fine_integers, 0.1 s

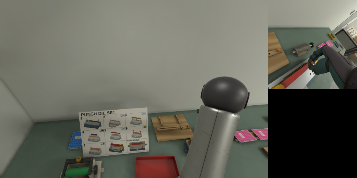R 444 -383 149, 1 0 -100, 51 -86 0, 4, tips 15 37 124, 24 54 124, 6 58 125, -10 43 56, -22 42 51. Base. Camera 28 144 845, 79 -8 -61, -10 -100 0
44420,-38286,14936,-30254,-8351,-111,418,1491,3699,12404,2380,5395,12444,636,5838,12474,-1008,4258,5565,-2197,4154,5058,0,0,0

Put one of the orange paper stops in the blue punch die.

40089,-41394,13570,-31275,-3249,77,0,1522,5234,11833,2225,4785,12192,592,5013,12082,-1060,4214,5611,-2157,4155,5052,7,-7,1
